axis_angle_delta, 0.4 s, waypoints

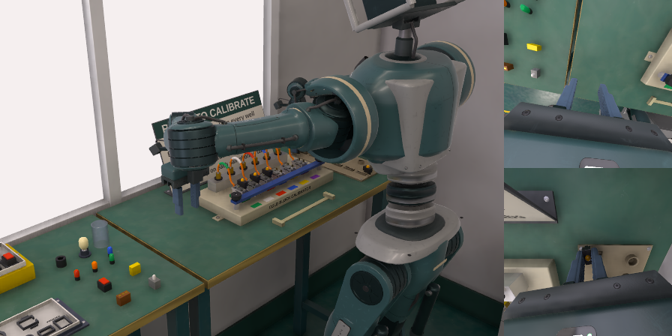R 574 -292 19, 1 0 -100, 23 -97 0, 14. L 365 358 126, 0 0 -100, 2 -100 0, 40. Base. Camera -692 1211 849, 64 -65 -42, -71 -70 0

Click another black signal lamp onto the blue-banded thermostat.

right position: -0.9 1.4 10.4; rotation: -0.21 0.37 -0.91 0.9; gripper: 0.0
left position: 0.0 0.0 0.0; rotation: -0.57 -0.39 -0.73 0.1
